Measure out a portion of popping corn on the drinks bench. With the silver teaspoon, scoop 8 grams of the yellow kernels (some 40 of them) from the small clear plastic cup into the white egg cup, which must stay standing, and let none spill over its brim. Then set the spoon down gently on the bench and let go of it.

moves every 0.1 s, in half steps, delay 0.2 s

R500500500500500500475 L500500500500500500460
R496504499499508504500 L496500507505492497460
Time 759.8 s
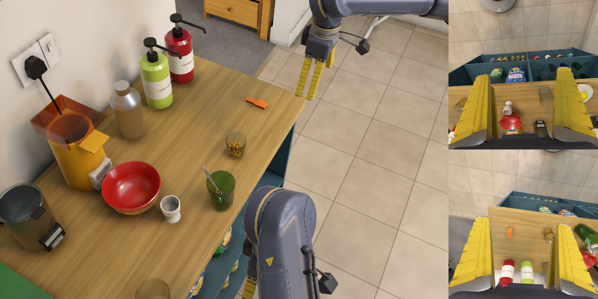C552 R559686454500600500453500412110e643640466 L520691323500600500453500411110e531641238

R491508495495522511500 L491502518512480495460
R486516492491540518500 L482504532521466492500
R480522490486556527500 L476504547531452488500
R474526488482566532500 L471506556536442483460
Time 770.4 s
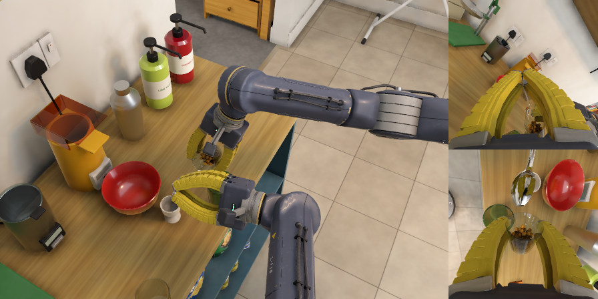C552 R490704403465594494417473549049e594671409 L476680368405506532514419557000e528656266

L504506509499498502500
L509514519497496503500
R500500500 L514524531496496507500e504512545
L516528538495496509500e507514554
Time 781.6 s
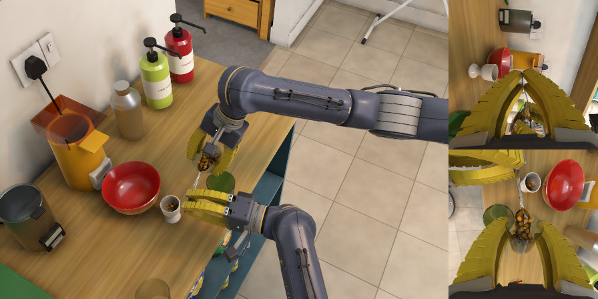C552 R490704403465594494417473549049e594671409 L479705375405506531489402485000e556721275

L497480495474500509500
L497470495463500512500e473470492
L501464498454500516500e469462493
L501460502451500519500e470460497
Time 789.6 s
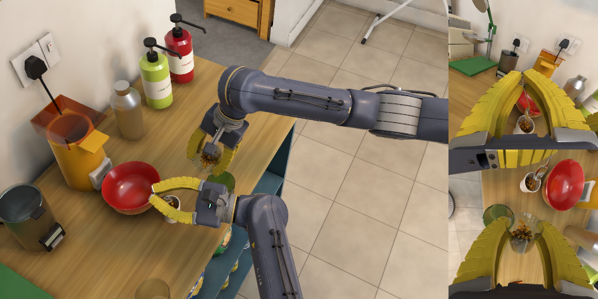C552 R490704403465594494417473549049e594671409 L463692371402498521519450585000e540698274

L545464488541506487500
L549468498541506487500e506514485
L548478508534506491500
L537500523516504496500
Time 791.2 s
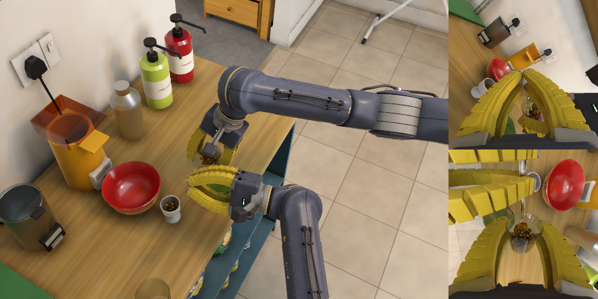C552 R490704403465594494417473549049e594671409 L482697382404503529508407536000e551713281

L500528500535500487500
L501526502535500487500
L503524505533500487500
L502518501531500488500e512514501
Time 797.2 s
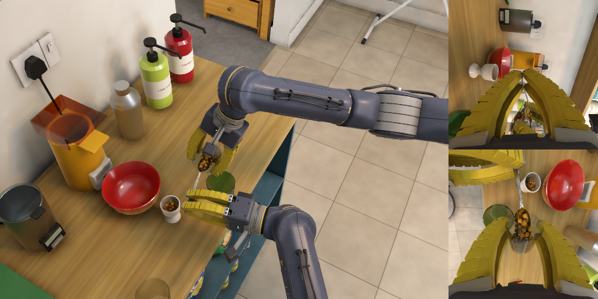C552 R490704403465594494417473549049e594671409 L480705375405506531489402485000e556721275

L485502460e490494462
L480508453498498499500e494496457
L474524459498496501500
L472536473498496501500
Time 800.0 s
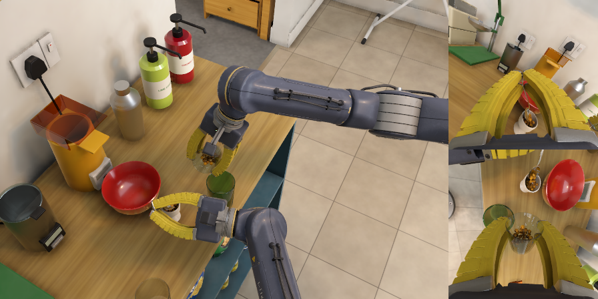C552 R490704403465594494417473549049e594671409 L463699370402498520518451585000e542700276

L502480507
L501484504498500499500
L501490502
hold
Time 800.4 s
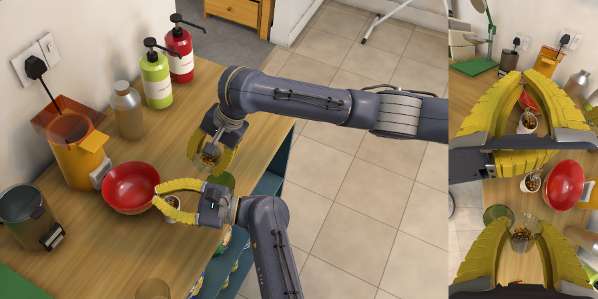C552 R490704403465594494417472549049e594671409 L464695374402498520519461590000e541698278

hold
hold
hold
L495494490513500498500
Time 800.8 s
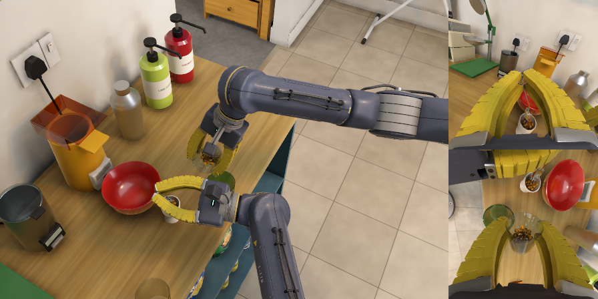C552 R490704403465594494417473549049e594671409 L464694374402498520519462590000e541697278

L493486481527502493500
L506476479534504491500
L526470483537504488500e500504471
L541464487539506486500e500506473
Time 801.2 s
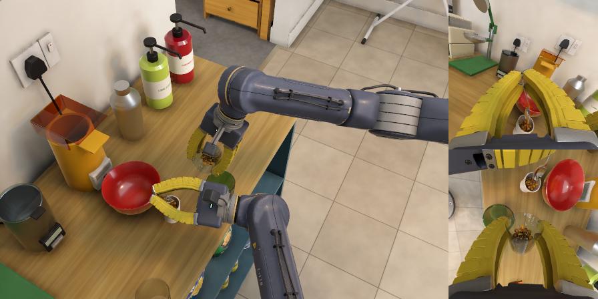C552 R490704403465594494417473549049e594671409 L463691371402498521519450584000e541699274

L547464489541508487500e503512476
L549470496539506488500e508518486
L546480507534506491500e511518499
L536500525516504496500e510516517
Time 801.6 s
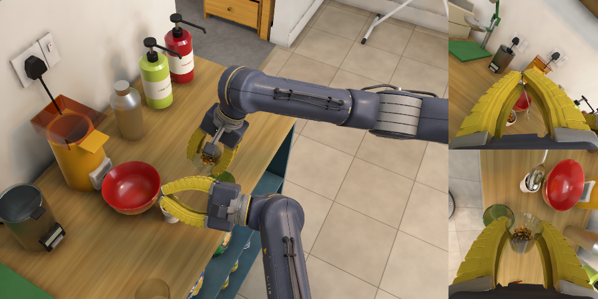C552 R490704403465594494417473549049e594671409 L472684368403501526516426565000e542701269

L524518538498502501500e509512534
L518524545491500504500e509508540
L515522540493500504500e510506538
L513520535498500501500
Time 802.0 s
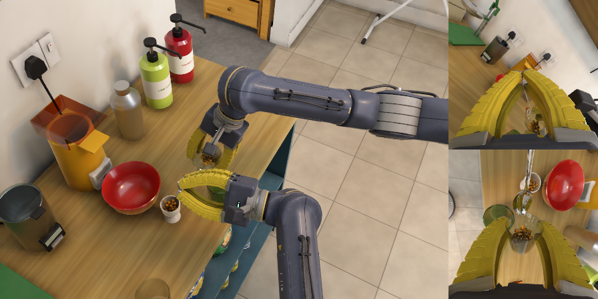C552 R490704403465594494417473549049e594671409 L479685374404501528516420558000e544704275

L509522528503500497500
L507528519514500494500
L505534510524500490500
L502536501531500488500
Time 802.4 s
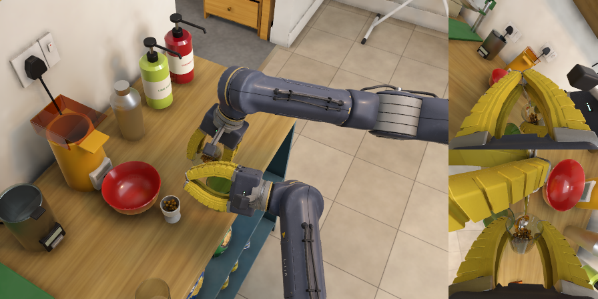C552 R490704403465594494417473549049e594671409 L482689381404501528516419557000e547707281

L499536496533500487500e516526494
L498534493533500487500e515524492
L497532495533500487500e518524495
L501530498535500487500e520526497
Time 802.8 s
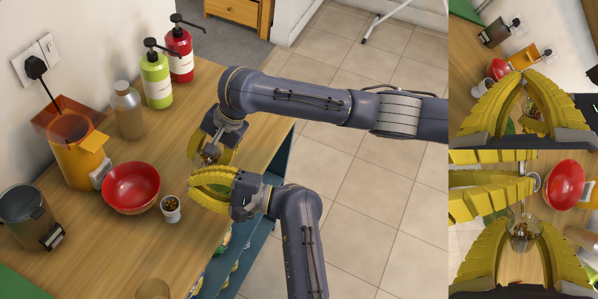C552 R490704403465594494417473549049e594671409 L482697381404503528508407536000e551713281

L502528501535500487500
L501526502535500487500
L501524504535500487500
L501518502531500488500
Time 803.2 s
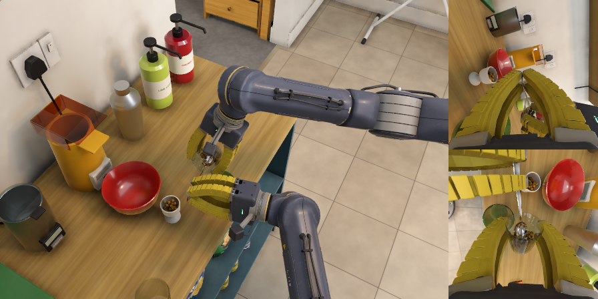C552 R490704403465594494417472549049e594671409 L482703381405505529498400510000e556719281

L501510498523502492500e507510496
L497504489516500496500e500504487
L493498481507500498500
L493494481503500497500
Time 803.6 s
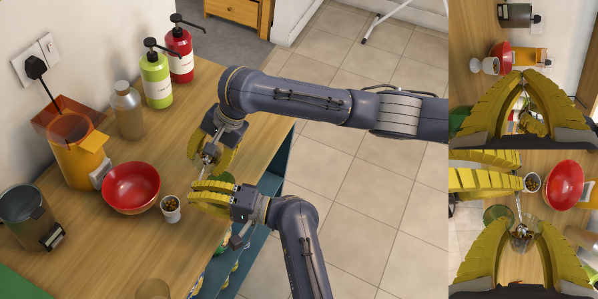C552 R490704403465594494417472549049e594671409 L482706381405506531490401489000e558721280

L493492481502500499500
L493492481504500499500
L492494483
hold
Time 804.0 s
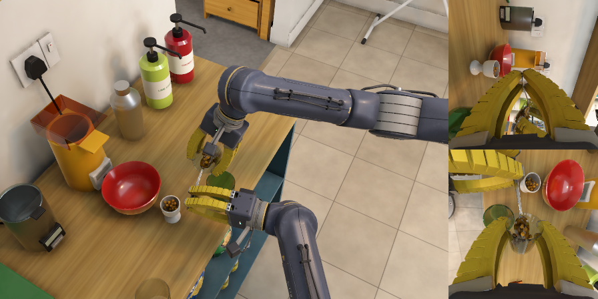C552 R490704403465594494417472549049e594671409 L480705377405506531489402486000e557721277

hold
hold
hold
hold
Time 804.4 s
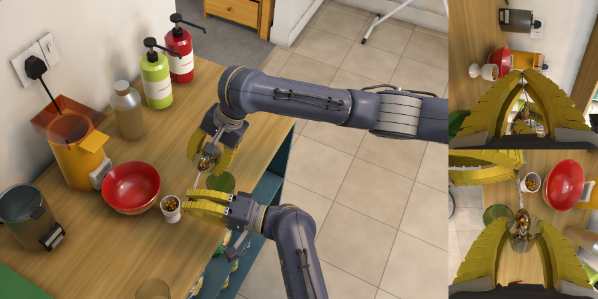C552 R490704403465594494417473549049e594671409 L480705375405506531489402485000e557721276

hold
hold
hold
hold
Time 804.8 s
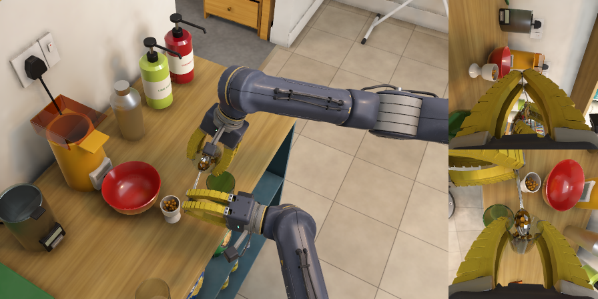C552 R490704403465594494417473549049e594671409 L480705375405506531489402485000e557721276

hold
hold
L501492496489500503500
L500482494476500503500
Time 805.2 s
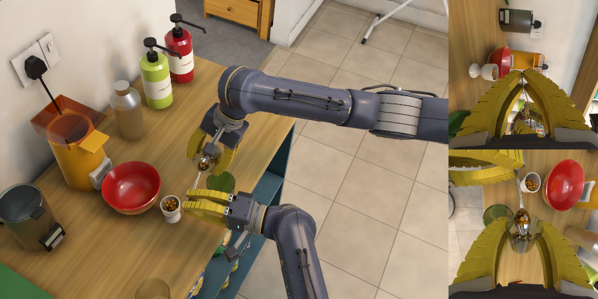C552 R490704403465594494417473549049e594671409 L480705375405506531489402485000e557721276

L500472494463498506500e470466495
L501466496452498507500e465456500
L502464501448498506500e465452506
L503464505450498506500e467452513
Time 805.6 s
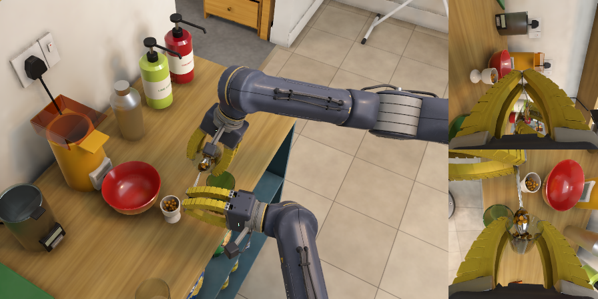C552 R490704403465594494417473549049e594671409 L480700374405509529493400506000e552715275

L504466509450498508500e471452521
L504468516450500508500e474454524
L505474524456500508500e481458530
L508486529465502506500
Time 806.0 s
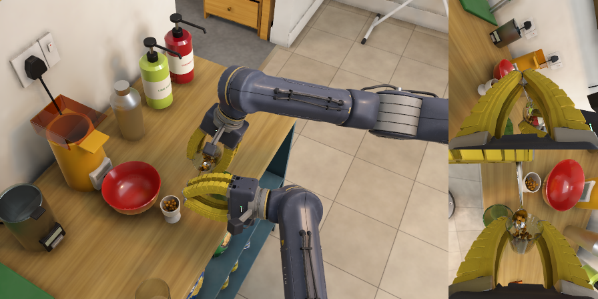C552 R490704403465594494417473549049e594671409 L481693376404513523498410543000e545705279

L509504526485502502500
L508520517505500497500
L506532508520498495500
L504536501529498494500
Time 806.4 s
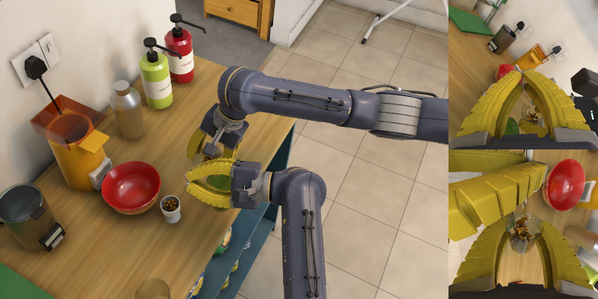C552 R490704403465594494417473549049e594671409 L482690381403514521501419558000e545702285

L502534494533498493500e518532489
L500532492533498493500e517530486
L500530494533500493500e518532487
L499530496535500496500e522534488
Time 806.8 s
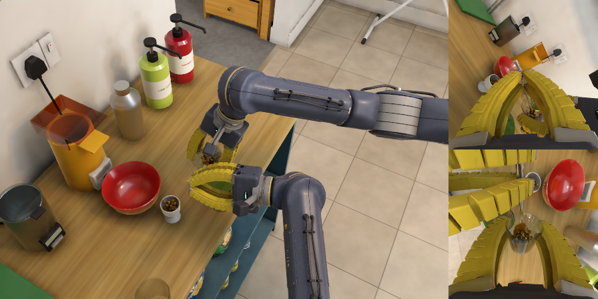C552 R490704403465594494417473549049e594671409 L483697381404514523496408538000e549709284

L500528500537500496500e523532492
L501526502537502496500
L500522506535502496500
L500522506535502496500
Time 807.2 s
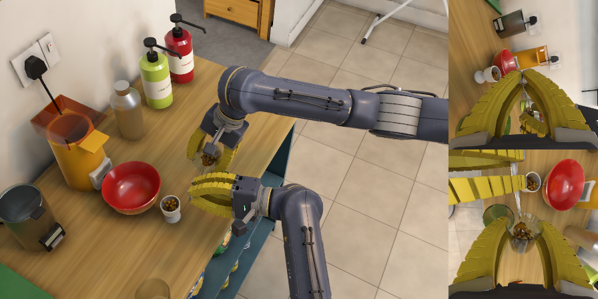C552 R490704403465594494417472549049e594671409 L483703381404511526492401513000e554716282

L498514501528502498500
L496506493519502499500
L492498485511502499500
L492496483506502500500e492496479
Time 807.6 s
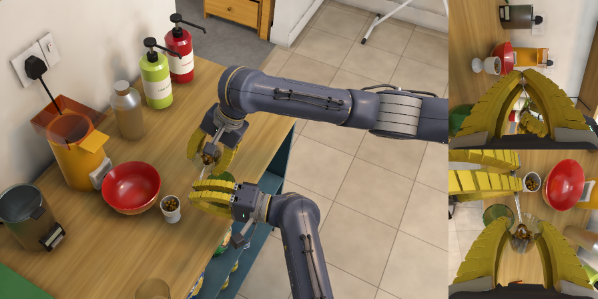C552 R490704403465594494417472549049e594671409 L482706381405508529489401491000e557721281

L493494481504500499500
L493494481
L492494483502500501500
L494496486502502501500
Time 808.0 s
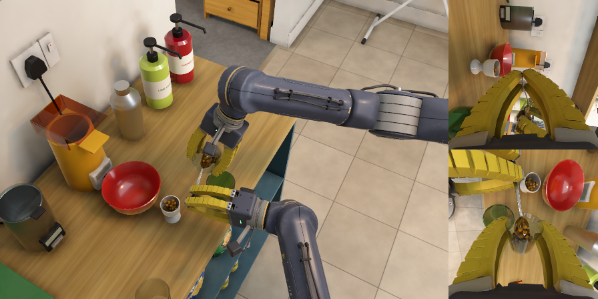C552 R490704403465594494417472549049e594671409 L481705378405507530489402486000e556720277

hold
L499498498502500501500
hold
hold
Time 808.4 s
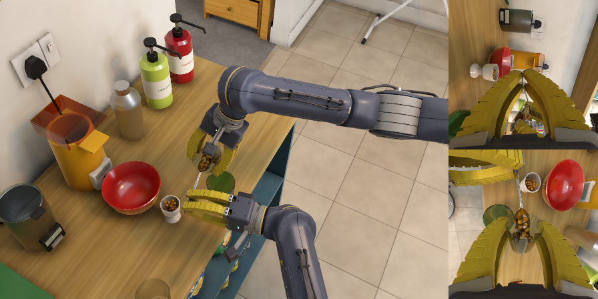C552 R490704403465594494417473549049e594671409 L480705375405506531489402485000e556720275

hold
hold
L501492496486500498500
L502482492472498496500
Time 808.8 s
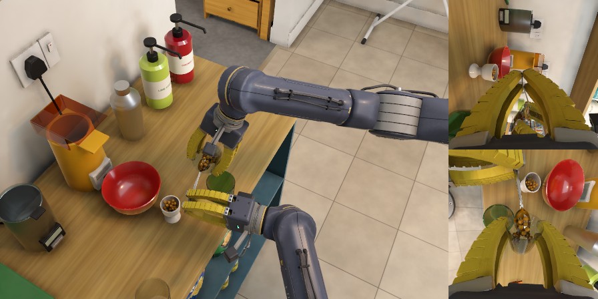C552 R490704403465594494417473549049e594671409 L480705375405506531489402485000e556720275

L504472493461498497500e468458503
L506468495451498496500e461448512
L504466499447496495500e460440522
L503466503445496494500e462434531
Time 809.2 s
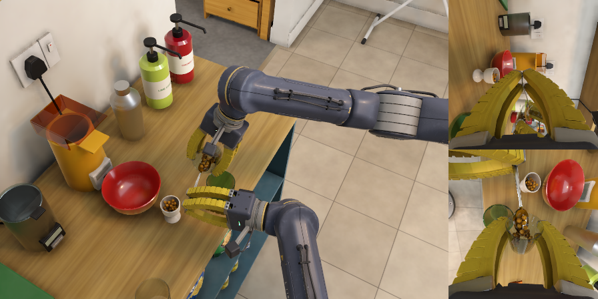C552 R490704403465594494417473549049e594671409 L480700374405514528488401507000e550713276

L504466509445496494500e464432537
L504468516447498495500e469432543
L503474526454500499500e477440543
L504484530462504501500
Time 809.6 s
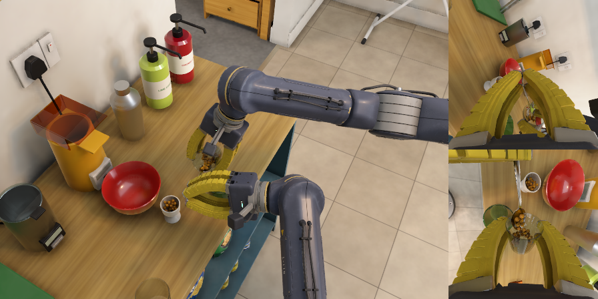C552 R490704403465594494417472549049e594671409 L481693375405526517484412545000e542698283

L507502525
L510518517502500499500
L510530509520496497500
L508536500530494498500
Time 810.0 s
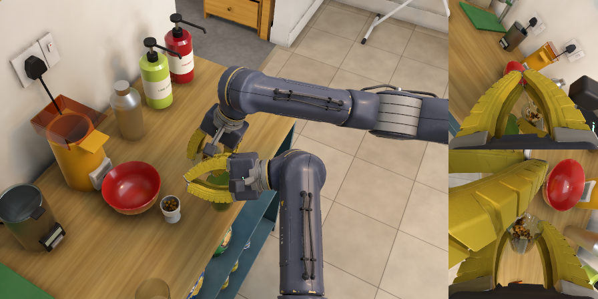C552 R490704403465594494417473549049e594671409 L482690381405529513485423562000e542694289

L506534495534494499500e521544485
L504532493535496502500e519542478
L502530494534498504500e521544477
L501530496536500504500e525548478
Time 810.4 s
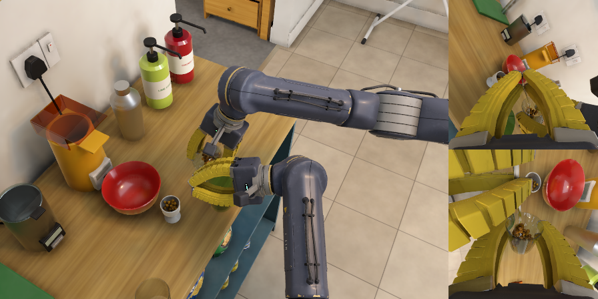C552 R490704403465594494417472549049e594671409 L484697381405527515481411542000e546703288

L498526499536502504500e525546480
L499526502538504505500e526542483
L498524506538504505500e525538484
L498520508536504506500e525534486
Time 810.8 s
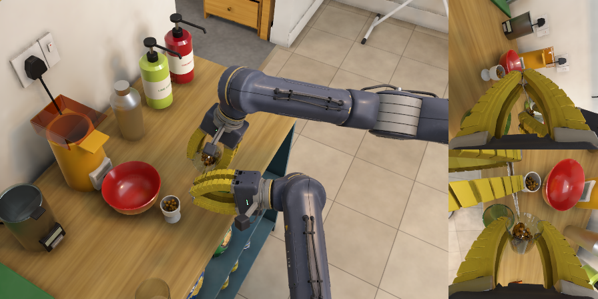C552 R490704403465594494417472549049e594671409 L483703380404520522483403516000e551712284

L494512505532506505500
L493508496524506505500
L491500487515504504500
L492496483508502502500
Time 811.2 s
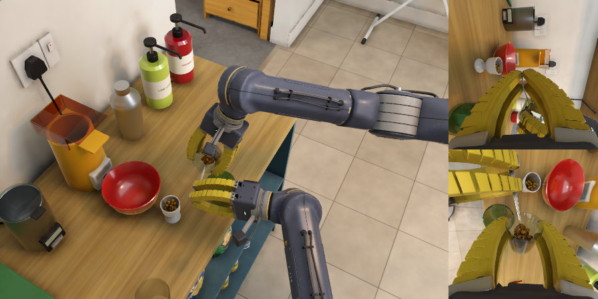C552 R490704403465594494417472549049e594671409 L483706381405511528487401492000e555718281

L491494481504502501500
L491494481504500501500
L492494483504500501500
L494494486504500501500
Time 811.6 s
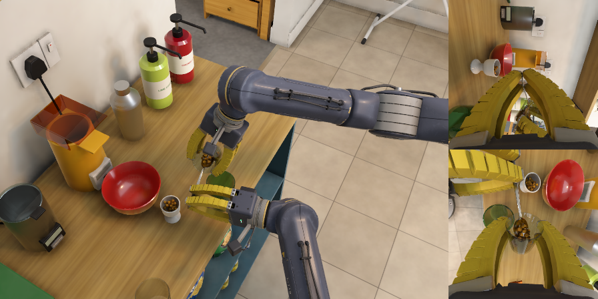C552 R490704403465594494417472549049e594671409 L481706378405507531488402487000e555719277

hold
hold
L500500500
hold
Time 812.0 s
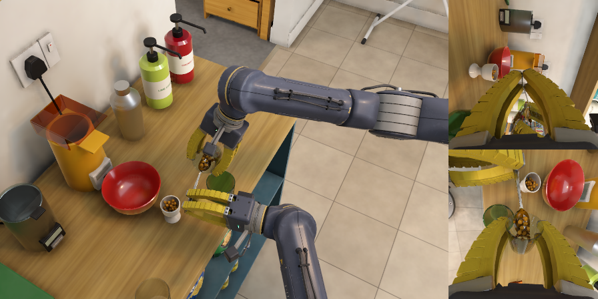C552 R490704403465594494417473549049e594671409 L480705375405506531489402485000e555719275

hold
L495500488e494494486
L491500474e493494475
L483502460499498502500e495498467
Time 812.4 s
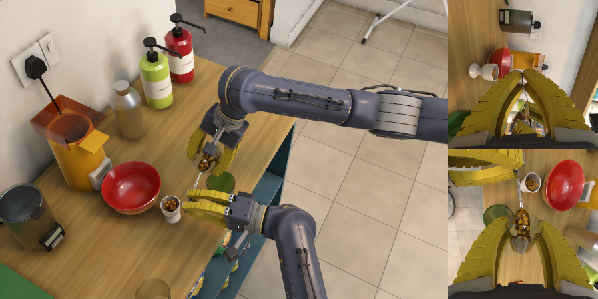C552 R490704403465594494417473549049e594671409 L480705375405506531489402485000e554719274

L478508454499496504500e498502464
L474522461499494504500e503506476
L474536474497492503500e507508492
L475546486495492503500
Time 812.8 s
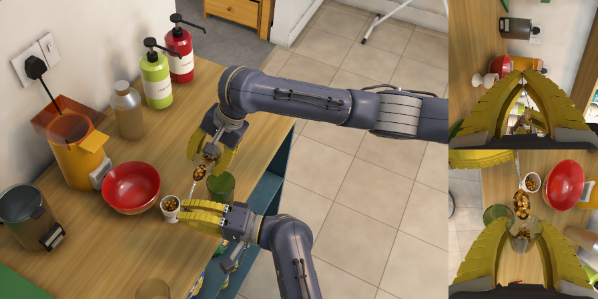C552 R490704403465594494417472549049e594671409 L476706366404505529491402485000e554719267

L476550491495494503500
L476550491496494501500
L472548488496494501500
L464538487496494501500e498496508
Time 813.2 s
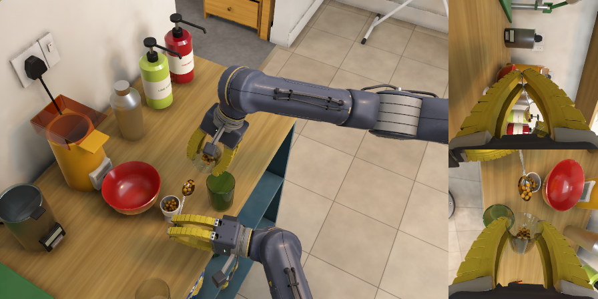C552 R490704403465594494417472549049e594671409 L470716363403504523493401488000e556722269

L456528485496496501500
L459508484489498503500
L468494487480500505500
L482478491471500506500
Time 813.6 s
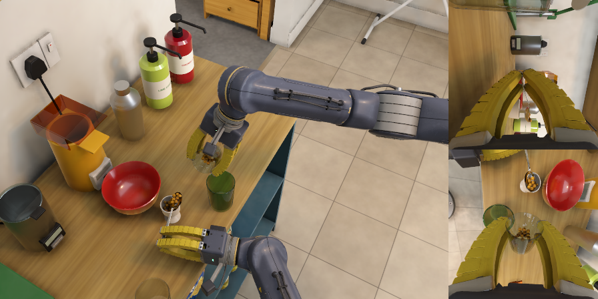C552 R490704403465594494417472549049e594671409 L462723360402503520495400492000e555720270

L495466496462502510500
L500462500459500511500e478472489
L501464502459500511500e476470495
L502464509457500510500e480474498
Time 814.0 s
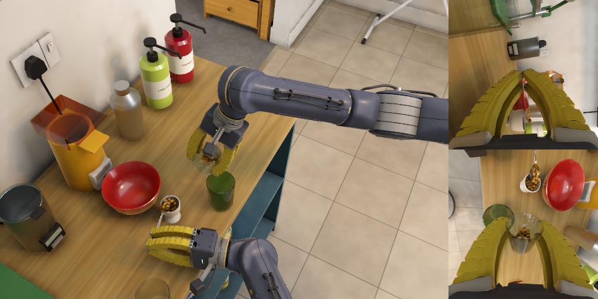C552 R490704403465594494417473549049e594671409 L458718359402502520501401516000e551715268

L503464511459500513500e482476503
L502466513459500511500e482474505
L504466516461500512500e483476508
L505468518461500512500e485476510
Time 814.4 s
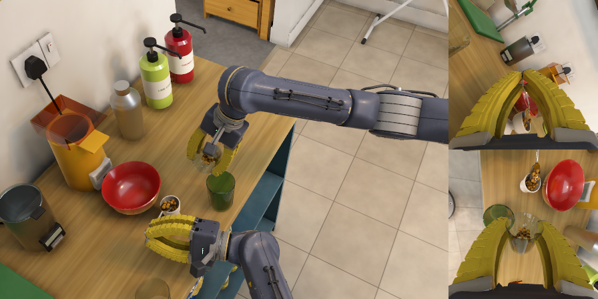C552 R490704403465594494417472549049e594671409 L459710361402499519510412545000e547710269

L506470523459500511500e486476513
L509470528457500510500e485474516
L510470530457500510500e486472519
L509472534457500512500e487472523
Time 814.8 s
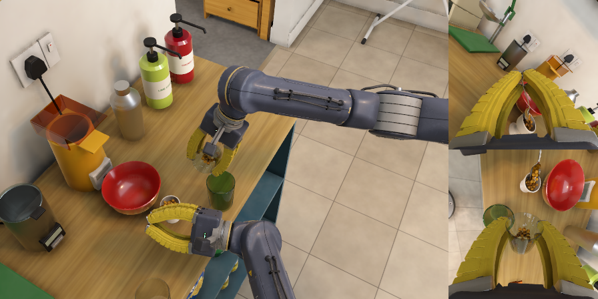C552 R490704403465594494417473549049e594671409 L460704365402496520517431570000e544704271

L509474534457500512500e489474524
L507476527471500508500e491478518
L505478518484502504500
L502480509
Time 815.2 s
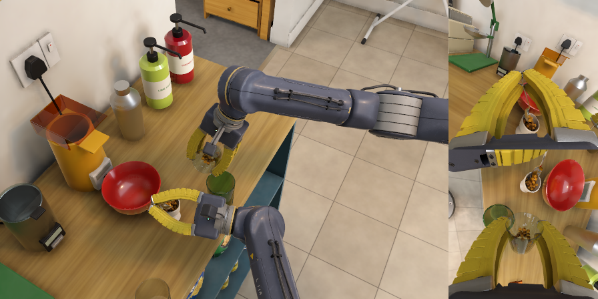C552 R490704403465594494417473549049e594671409 L462698372402494521522458588000e541699276

L501482504498500499500
hold
hold
L500500500
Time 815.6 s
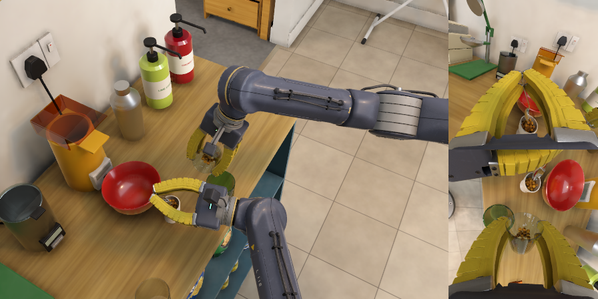C552 R490704403465594494417472549049e594671409 L463694374403495522522462590000e540697277

hold
L501498498502500501500
R504504507494506505500 L499496489514500496500
R509510519486512513500 L497494480524496488500
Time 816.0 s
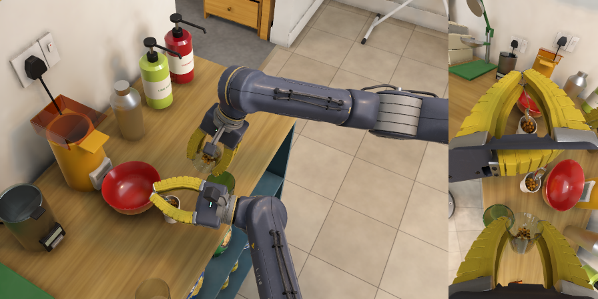C552 R490704403465594494417473549049e594671409 L463694374403494522522462590000e540697277

R516518532477516520500 L500502477528488475500e501500502
R518520539472520525500 L509516478528480462500e499494516
R521522544469524526500 L514524475524474453500
R521522544469526528500 L517530476523472448500
